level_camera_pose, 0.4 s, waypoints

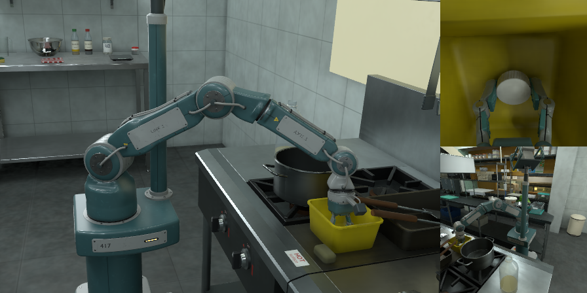R 338 621 1069, 5 99 -16, -95 0 -30, 36. Base. Camera 1487, 1 34 94, 100 -3 0
R584655517505599484405500470036 B500500500

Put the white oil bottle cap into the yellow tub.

R585655517504598483404499470046
